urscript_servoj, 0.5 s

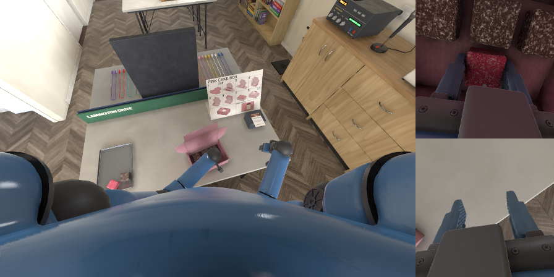R joints 26 -12 114 4 -81 -12, 416 -357 141, 36 -9 -93, -23 -97 0, 61. L joints -43 2 83 -12 -80 70, 383 -10 28, 19 9 -98, 43 -90 -1, 54. Torso joints 774. Base. Head 0 63. Camera 94 -1 919, 45 0 -89, 0 -100 0
servoj([0.4452, -0.2014, 1.9910, 0.0773, -1.4126, -0.2059]) # right
rq_move(89) # right
servoj([-0.7567, 0.0265, 1.4421, -0.2015, -1.3992, 1.2285]) # left
rq_move(109) # left
set_torso([0.774])
set_base([0.000, 0.000, 0.0000])
set_head([0.0003, 1.0999])

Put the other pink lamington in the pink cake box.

servoj([0.4453, -0.2021, 1.9921, 0.0774, -1.4127, -0.2060]) # right
servoj([-0.7520, 0.0028, 1.6050, -0.1978, -1.5349, 1.1956]) # left
set_base([0.000, 0.000, -0.0002])
